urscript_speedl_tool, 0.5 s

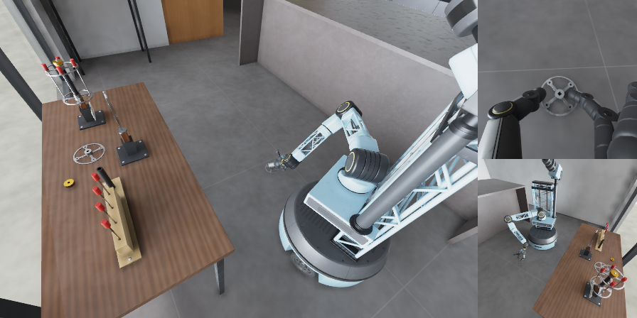R 349 1331 1134, -25 77 58, 91 -1 40, 42, tips 0 -34 176, 30 124 157, 0 32 179, -30 125 157. Base. Camera 1422, 4 75 66, 100 -5 0

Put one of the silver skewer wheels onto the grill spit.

speedl(in_tool([-0.015, 0.000, 0.026, 0.00, 0.00, 0.00]), a=5)
rq_move(185)
set_thumb([0.000, 0.000, 0.000])
set_index([0.000, 0.000, 0.000])
set_middle([0.000, 0.000, 0.000])
set_ring([0.000, 0.000, 0.000])
set_base([0.000, 0.000, 0.000])
